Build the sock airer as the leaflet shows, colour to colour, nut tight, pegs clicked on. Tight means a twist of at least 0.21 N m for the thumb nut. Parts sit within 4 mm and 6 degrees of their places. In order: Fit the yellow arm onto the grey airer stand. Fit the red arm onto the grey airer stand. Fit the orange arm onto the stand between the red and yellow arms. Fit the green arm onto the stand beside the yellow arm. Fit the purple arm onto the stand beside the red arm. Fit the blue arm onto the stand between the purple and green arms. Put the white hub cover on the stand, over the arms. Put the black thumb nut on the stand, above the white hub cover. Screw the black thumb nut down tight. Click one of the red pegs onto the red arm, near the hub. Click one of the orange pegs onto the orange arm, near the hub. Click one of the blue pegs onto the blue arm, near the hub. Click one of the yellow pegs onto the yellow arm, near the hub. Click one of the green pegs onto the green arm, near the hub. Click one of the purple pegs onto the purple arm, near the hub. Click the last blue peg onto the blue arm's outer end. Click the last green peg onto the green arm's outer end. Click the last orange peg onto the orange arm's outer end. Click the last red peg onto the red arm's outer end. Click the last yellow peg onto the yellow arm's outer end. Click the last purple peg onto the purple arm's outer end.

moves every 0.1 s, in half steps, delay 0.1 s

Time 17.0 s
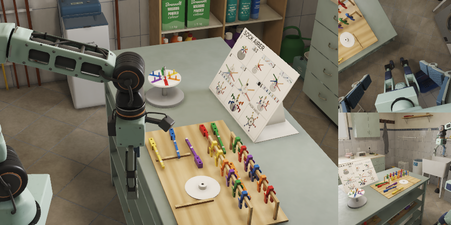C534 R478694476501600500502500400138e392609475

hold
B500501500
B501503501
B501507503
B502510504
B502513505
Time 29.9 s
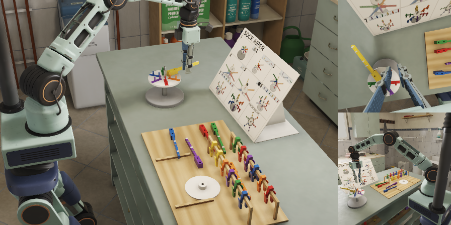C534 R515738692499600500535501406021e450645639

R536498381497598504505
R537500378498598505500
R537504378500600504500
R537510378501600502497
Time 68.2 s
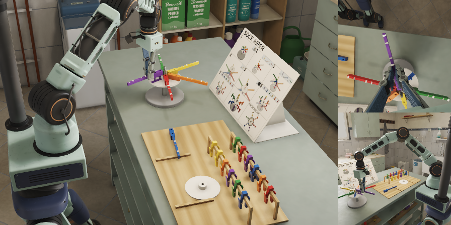C534 R478744689499600500437500578007e460640611

R499510498
R500510500
R500510500
R500510500
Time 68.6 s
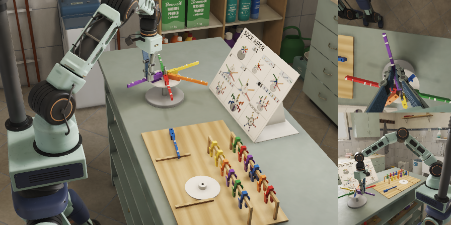C534 R478747689500600500437500578007e460641611

R500512500
R500512500
R500510500
R500508500
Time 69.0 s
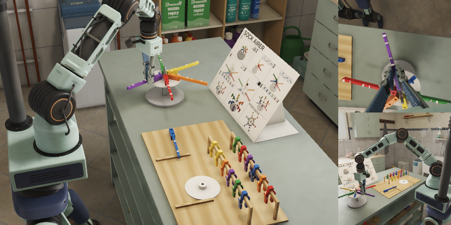C534 R478749689500600500437500578007e461641612

hold
R500500500
hold
hold
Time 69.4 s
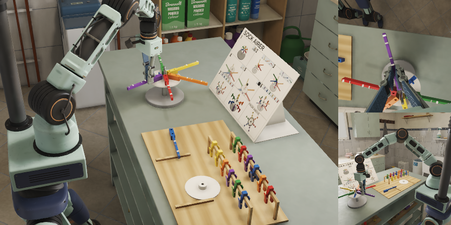C534 R478749689500600500437500578007e461642612

hold
hold
hold
R500500500500500500514
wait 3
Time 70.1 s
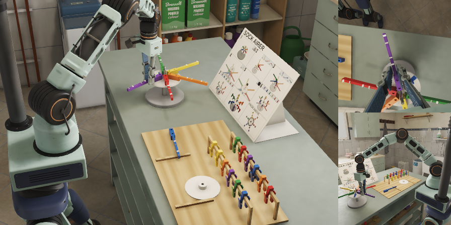C534 R478749689500600500437500578021e461642612

hold
R501482497
R502452495
R510438472500510500500
